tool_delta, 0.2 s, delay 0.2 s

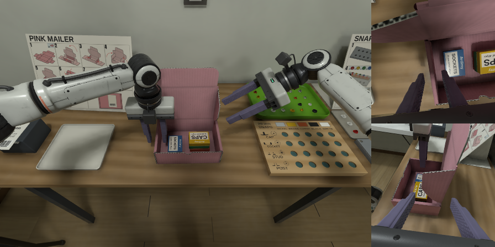R 142 407 416, -79 62 -2, -1 2 100, 80. L -97 481 355, -1 100 0, 100 1 2, 40. Base. Head 0 49. Camera 1349, 0 75 66, 100 0 0

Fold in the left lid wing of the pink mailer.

R478458532499445498499 L504482439483489486518 B500500500
